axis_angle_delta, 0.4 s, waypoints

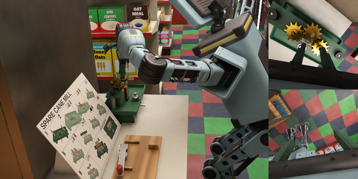R 293 -319 298, 0 0 -100, 0 -100 0, 110. L 518 312 183, 12 8 -99, 57 -82 0, 40. Base. Camera -140 1485 741, 41 -80 -44, -90 -42 -7

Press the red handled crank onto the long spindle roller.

right position: 0.0 0.1 0.0
left position: -6.8 14.0 -0.1; rotation: -0.21 0.15 0.97 27.1; gripper: 4.4
base: 0.0 0.0 0.0
